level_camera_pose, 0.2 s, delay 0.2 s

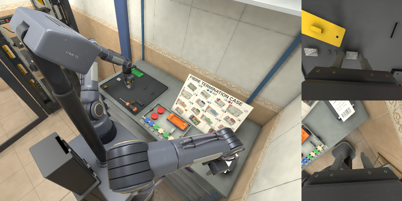R 245 649 204, 0 100 0, 28 0 -96, 56. L -167 875 921, -1 100 -1, 74 0 -68, 48. Base. Camera 902, 2 76 65, 100 -2 0
R561662301500600500528500404056 L458719480499600499574500432048 B500500500

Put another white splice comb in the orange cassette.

L458720480499600500574500432031
